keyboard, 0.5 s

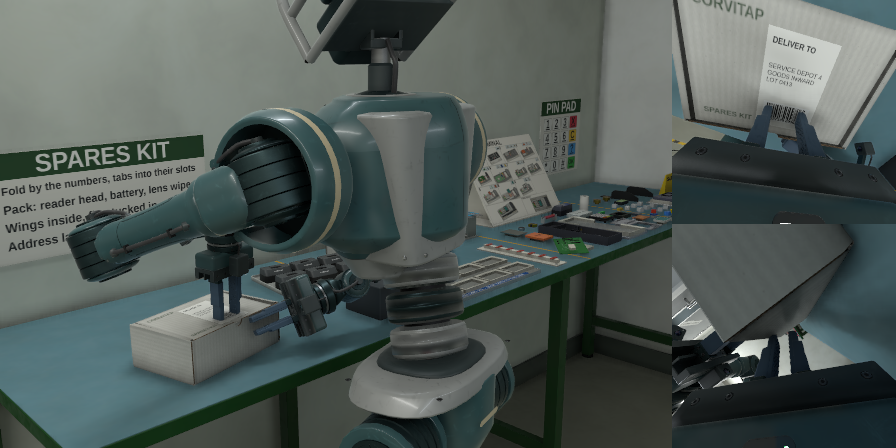R -154 479 1273, -85 20 -49, 34 91 -22, 14. L -214 453 1284, -2 100 2, 56 0 83, 33. Base. Camera 1346, 0 22 98, 100 2 0

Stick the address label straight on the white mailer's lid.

R> d6 r2 w2 z40 L> d1 r7 z26
